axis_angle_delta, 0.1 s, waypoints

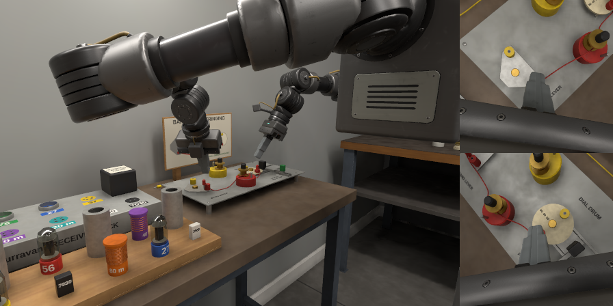R 509 -51 104, 23 47 -85, 87 -49 -5, 0. L 505 177 99, 26 -40 -88, -81 -59 2, 0. Base. Camera -110 659 309, 71 -67 -21, -68 -73 0

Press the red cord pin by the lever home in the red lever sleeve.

right position: 0.1 0.1 -0.2; rotation: -0.71 0.38 -0.59 5.2; gripper: 0.0
left position: 0.0 -0.2 0.0; rotation: 0.60 0.58 0.55 4.2
base: 0.0 0.0 0.0
